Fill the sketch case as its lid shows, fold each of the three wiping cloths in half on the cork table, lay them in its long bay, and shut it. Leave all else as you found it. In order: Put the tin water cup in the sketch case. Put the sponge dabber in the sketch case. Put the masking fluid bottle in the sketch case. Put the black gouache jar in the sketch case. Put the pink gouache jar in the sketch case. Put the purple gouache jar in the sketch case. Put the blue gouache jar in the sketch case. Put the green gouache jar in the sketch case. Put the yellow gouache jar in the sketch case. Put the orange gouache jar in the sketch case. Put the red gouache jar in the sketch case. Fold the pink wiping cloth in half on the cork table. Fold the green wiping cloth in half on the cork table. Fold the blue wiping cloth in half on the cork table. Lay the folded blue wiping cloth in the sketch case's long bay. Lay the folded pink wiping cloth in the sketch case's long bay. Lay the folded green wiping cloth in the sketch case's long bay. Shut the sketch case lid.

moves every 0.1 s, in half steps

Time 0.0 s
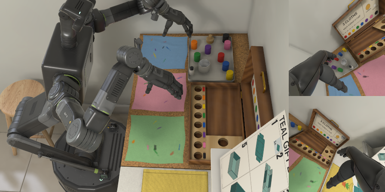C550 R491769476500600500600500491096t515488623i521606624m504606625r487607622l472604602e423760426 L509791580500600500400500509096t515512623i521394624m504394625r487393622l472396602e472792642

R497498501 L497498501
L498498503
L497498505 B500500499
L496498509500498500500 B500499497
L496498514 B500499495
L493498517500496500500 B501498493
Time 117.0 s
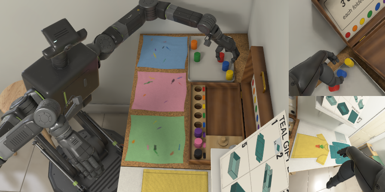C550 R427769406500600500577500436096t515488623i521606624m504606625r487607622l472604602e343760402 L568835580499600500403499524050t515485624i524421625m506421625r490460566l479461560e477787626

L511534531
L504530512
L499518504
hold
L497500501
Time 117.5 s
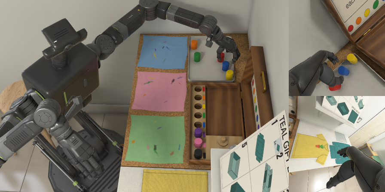C550 R427769406500600500577500436096t515488623i521606624m504606625r487607622l472604602e343760402 L569841584499600500403499523050t515485624i524421625m506421625r490460566l479461560e477787627

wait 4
L497496498
hold
L497496498
hold
hold
L498502499
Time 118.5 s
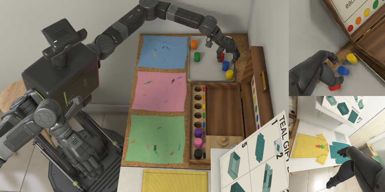C550 R427769406500600500577500436096t515488623i521606624m504606625r487607622l472604602e343760402 L569841584499600500403499523050t515485624i524421625m506421625r490460566l479461560e477787627

L497508498501500498500
L497514498
L497516498
L497518498
L498518499
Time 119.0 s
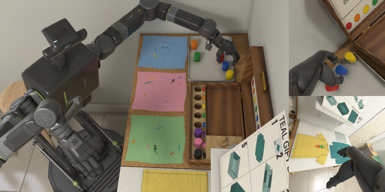C550 R427769406500600500577500436096t515488623i521606624m504606625r487607622l472604602e343760402 L569846584500600500403500523050t515485624i524421625m506421625r490460566l479461560e477787626

L498514499
L497508501
L497504501
hold
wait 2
Lt500496500i500503500m500502500
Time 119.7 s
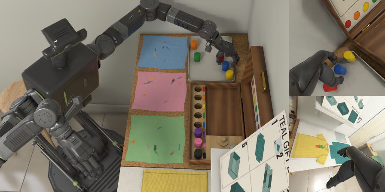C550 R427769406500600500577500436096t515488623i521606624m504606625r487607622l472604602e343760402 L569848584500600500403500523050t515485624i524421625m506421625r490460566l479461560e477788626

Lt500494500i500505500m500504500
Lm500504500
Lt500495500i500505500m500504500
Lt500496500i500505500m500504500
Lt500496500i500505500m500504500
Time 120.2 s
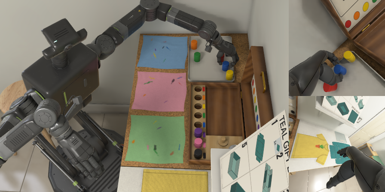C550 R427769406500600500577500436096t515488623i521606624m504606625r487607622l472604602e343760402 L569848584500600500403500523037t515478624i524428625m506426625r490460566l479461560e477788626

Lt500496500i500505500m500504500
Lt500496500i500505500m500504500
Lt500496500i500505500m500504500
Lt500501500i499500500m500504500
Lm500504501
